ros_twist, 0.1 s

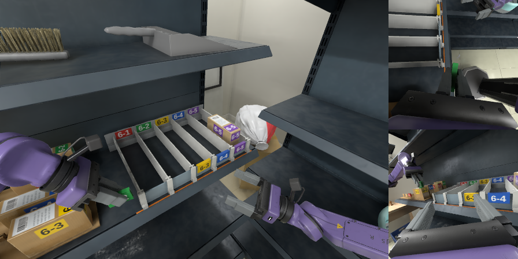R 473 -119 967, 40 90 15, 91 -41 1, 94. L 399 182 1025, 21 -56 -80, -93 -36 1, 15. Base. Head 0 34. Camera 139 0 1399, 82 0 -57, 0 -100 0

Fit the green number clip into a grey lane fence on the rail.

right_twist: {linear: {x: 0.000, y: 0.000, z: 0.000}, angular: {x: 0.00, y: 0.00, z: 0.00}}
right_gripper: {position: 0.094}
left_twist: {linear: {x: 0.158, y: -0.161, z: -0.045}, angular: {x: 0.07, y: 0.03, z: 0.23}}
left_gripper: {position: 0.010}
cmd_vel: {linear: {x: 0.000, y: 0.000}, angular: {z: 0.00}}
head: {pan: 0.00, tilt: 0.00}
